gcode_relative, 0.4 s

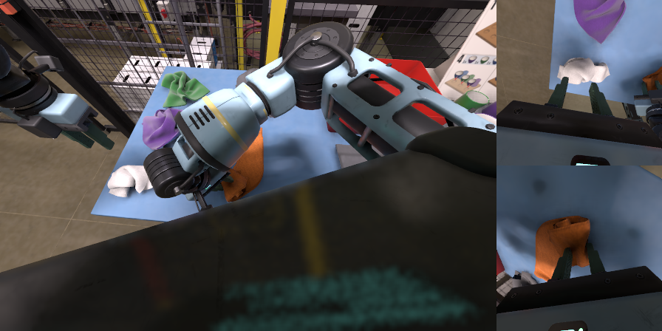R 365 -5 25, 13 -42 -90, -27 86 -44, 28. L 489 250 173, 0 -1 -100, -38 -92 1, 40. Base. Head -17 63. Camera 174 -19 491, 43 -13 -89, -30 -95 0

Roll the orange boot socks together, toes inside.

T1 G91 G1 X1.6 Y-4.5 Z-3.4 A-0.1 B0.0 C-0.1 S13.3
